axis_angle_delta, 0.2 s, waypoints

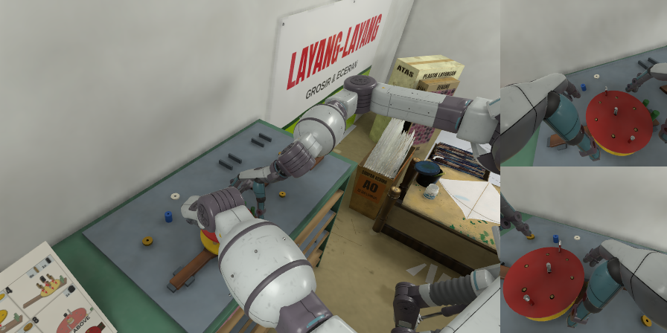R 757 119 920, 6 30 -95, 93 -35 -5, 119, tips 21 -14 151, 34 130 153, 9 130 155. L 799 286 970, -9 -29 -95, -99 16 5, 85, tips 21 13 152, 22 -130 153, 8 -54 93. Base. Camera 499 808 1677, 27 -73 -63, -92 -39 7

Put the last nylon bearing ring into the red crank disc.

right position: 0.0 -0.2 2.9; rotation: 0.52 -0.83 0.20 0.1; thumb: 0.0 0.0 0.0; index: -0.1 0.0 0.0; middle: 0.0 0.0 0.0
left position: 2.0 -1.4 0.1; rotation: -0.66 -0.20 -0.72 0.7; gripper: 6.9; thumb: 0.0 -1.4 0.1; index: -0.1 0.9 0.2; middle: 0.0 0.0 0.0
base: 0.0 0.0 0.0
